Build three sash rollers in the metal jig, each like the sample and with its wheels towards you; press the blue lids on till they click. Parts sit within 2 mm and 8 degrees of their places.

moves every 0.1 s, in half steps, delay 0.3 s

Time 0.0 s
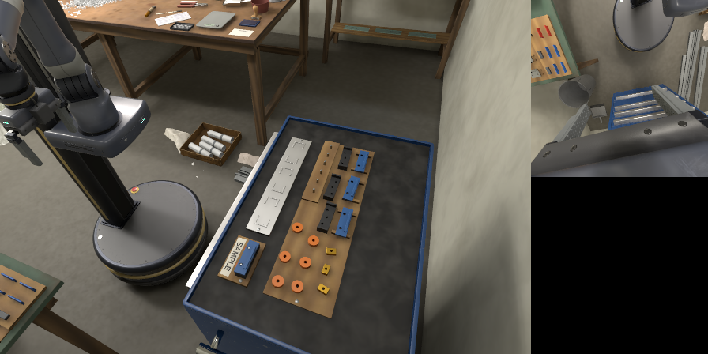C548 R361629391500600499531501595110e336553470

hold
B502499500
B509496499
B518491497
B527487496
B535483495
B543480495
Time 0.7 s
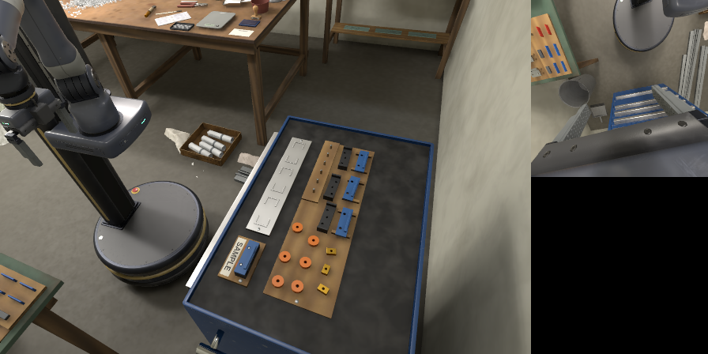C548 R363629388500600499531501595110e339553467

B549476494
B552474493
B556472492
B559472492
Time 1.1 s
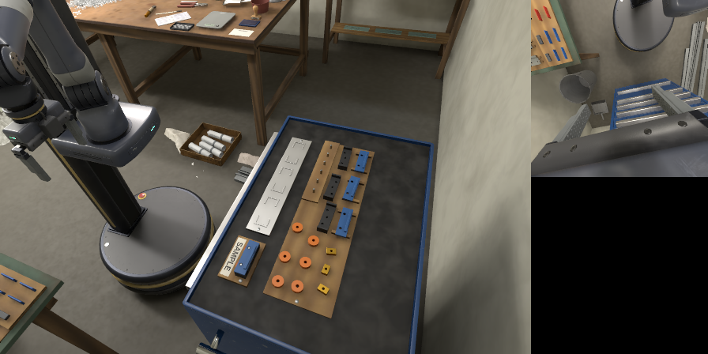C548 R376629373500600499533501594110e353553453

B561471491
B561470491
B559471492
B556473493
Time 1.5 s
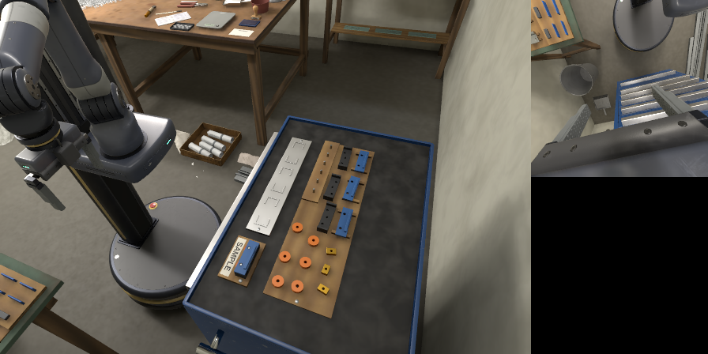C548 R394629352500600499535501594110e372553432

B553474493
B549476493
B541480494
B534484496
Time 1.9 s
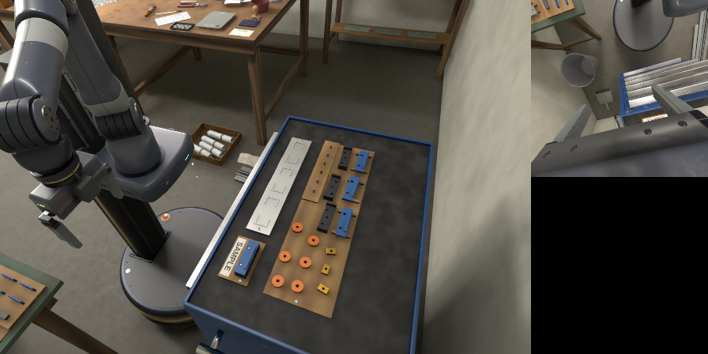C548 R410629331500600499537501593110e391553411

B526488497
B518491497
B509495498
hold
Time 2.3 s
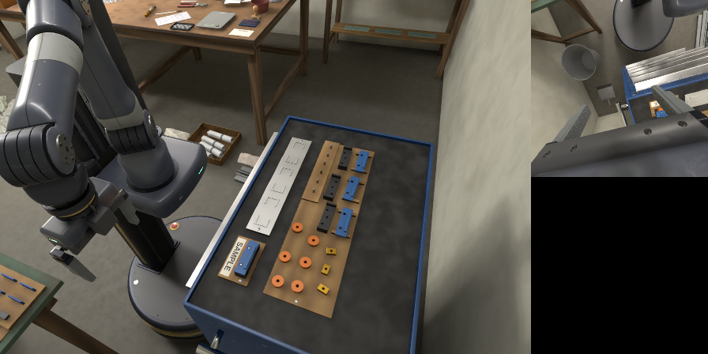C548 R421630317500600499539501592110e402553398

R498498504
hold
hold
R503500501500498500460
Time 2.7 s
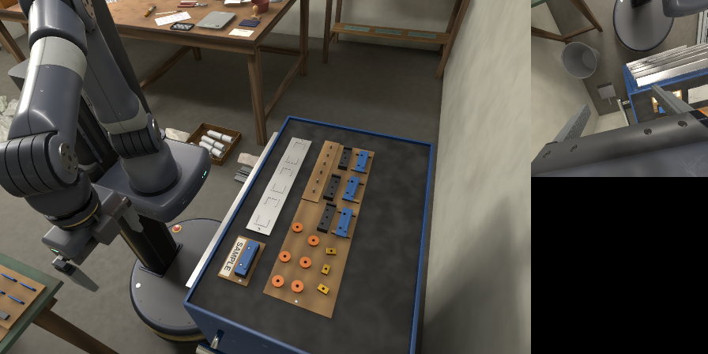C548 R422629315500600499539501592110e404553396

R514504507500494500460
R532508515500486500460
R562516528500472500460
R591524538500462500460
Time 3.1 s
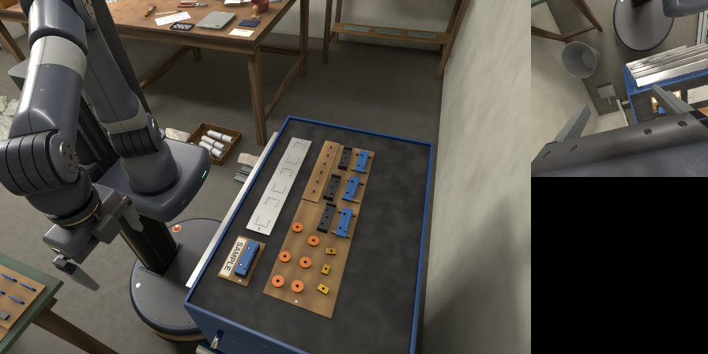C548 R424630316500600499536501593097e404553396

R604528543500456500460
R608530546502452499460
R608530546502452499500
R608530546500454500500
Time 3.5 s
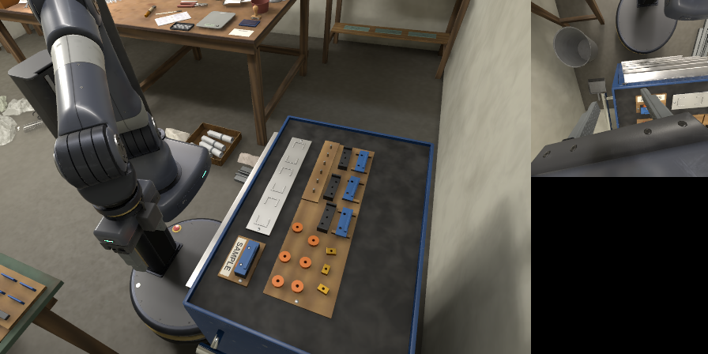C548 R444636324500600499506501600061e408553397

R610530549499452498500
R609530547501452497500
R611530546502452499500
R611532546502452499500
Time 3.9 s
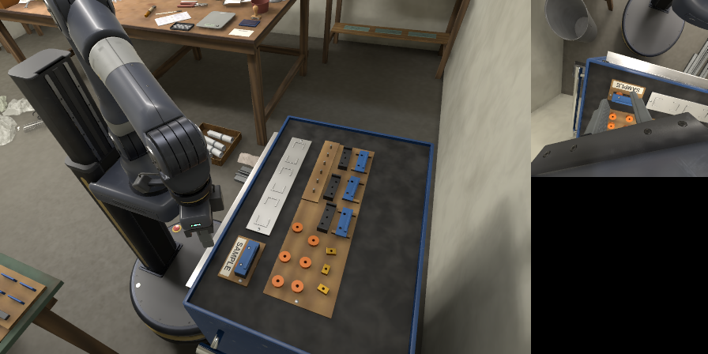C548 R465641333499600499475501597034e415554396

R609530544501452497500
R608530546501452497500
R609530547502452499500
R609530544500452500500
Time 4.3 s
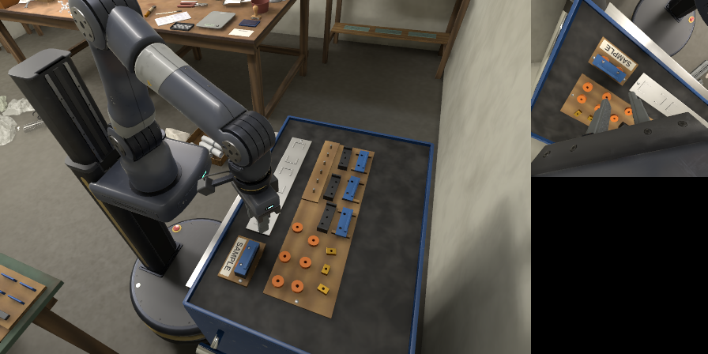C548 R489648343500600500442500582034e428558392

R606528542500454500500
R598528542501456497500
R572520531501468497500
R543510517502482499500
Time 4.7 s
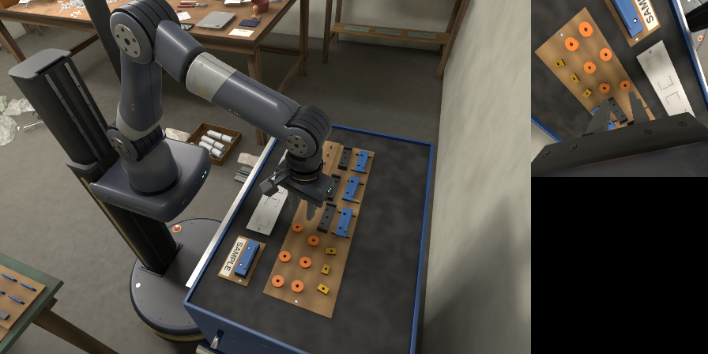C548 R514655353499600500417499556034e445566391

R519504507502492499500
R504500502
R497498499499500498500
hold
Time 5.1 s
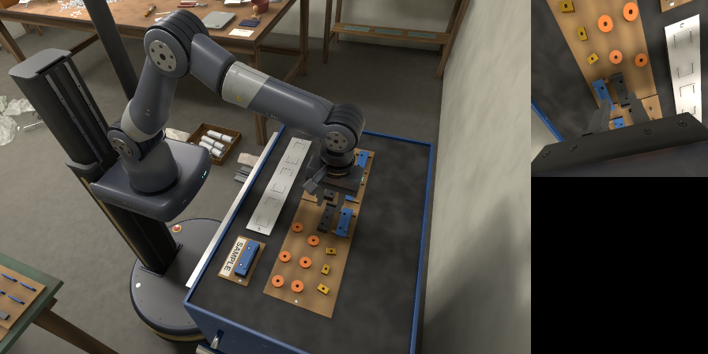C548 R525658358499600500409499541034e453572391

hold
R497506502
R495516503
R496534508
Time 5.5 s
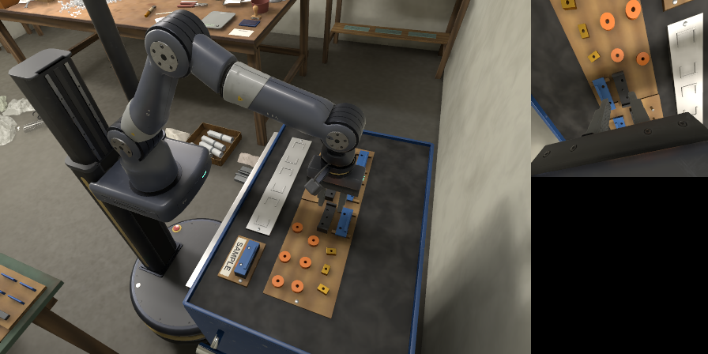C548 R525658358500600500409500541034e453572391

R497546509499502498500
R496540508
R496524505
R497508502
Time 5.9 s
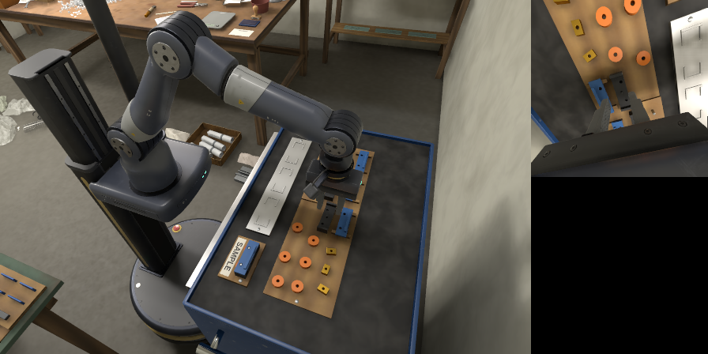C548 R525665359500600500409501541034e454573391

hold
hold
hold
hold
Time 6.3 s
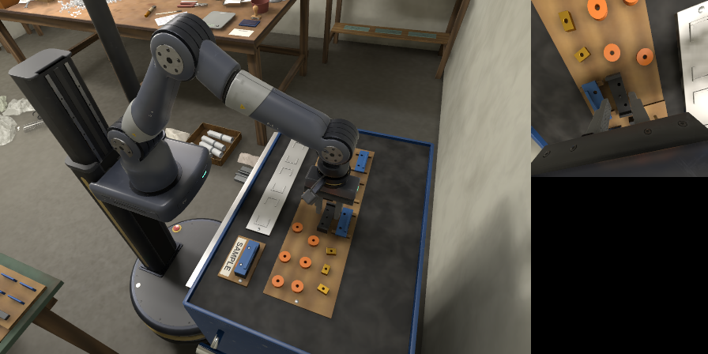C548 R524669360501600499409501542034e454573391

hold
R496498501
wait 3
R498508501
R498518501499500498500
R498522501
R497520499
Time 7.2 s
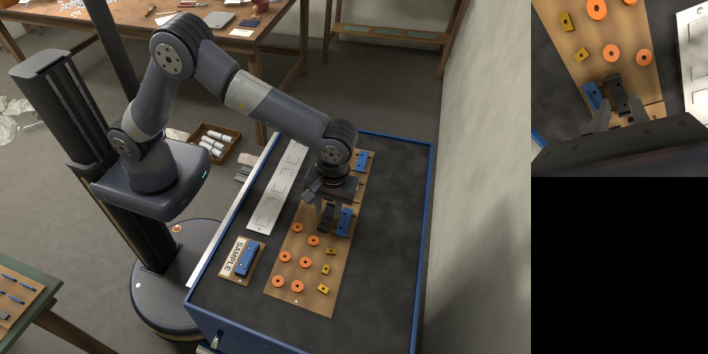C548 R524669360501600499409501542034e454573391

R499514498
R497508499
hold
R498498501
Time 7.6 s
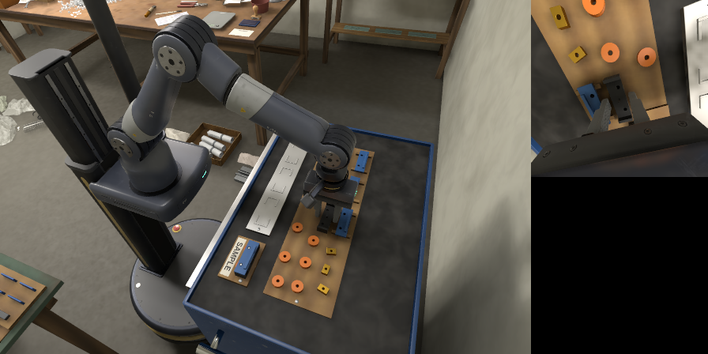C548 R524674360501600499409502542034e456574391

R500498500502500499480
hold
R497498499500500500500
hold
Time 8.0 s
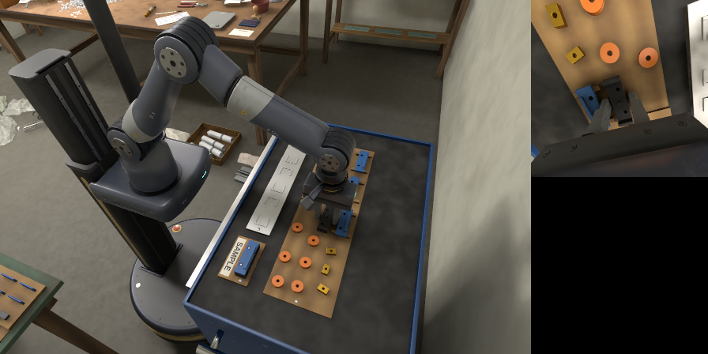C548 R524674360501600499409502542033e456574391

hold
hold
R497480499
R496464501
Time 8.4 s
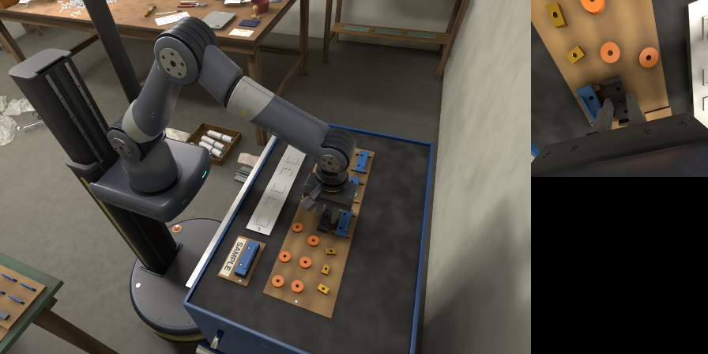C548 R524674360501600499409502542025e456574391

R485470503
R470488506
R442494510500498500500
R418492514
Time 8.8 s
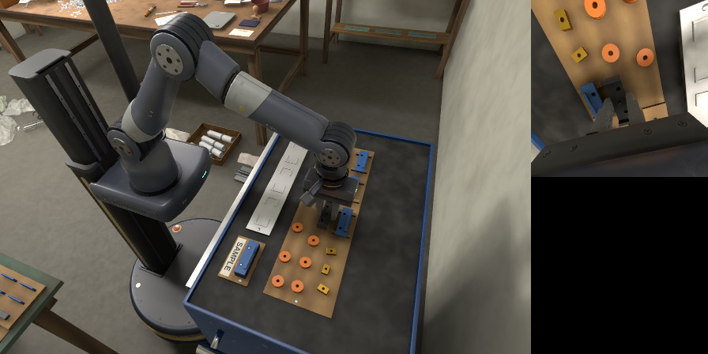C548 R523669360501600499409502542025e454572392

R405492516500498500500
R401496518
R404502519501498502500
R412504516501496502500
